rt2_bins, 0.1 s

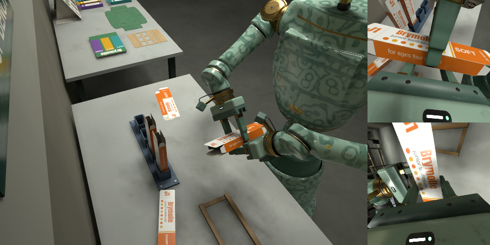R 522 26 230, 13 70 -70, 14 -71 -69, 51. L 528 39 202, 15 -74 -66, -98 -1 -21, 55. Base. Camera 1003 388 847, -44 -58 -68, -79 61 -2

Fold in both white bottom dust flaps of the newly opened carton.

0 128 128 128 128 128 128 140 127 125 131 128 128 128 128 128 128 128
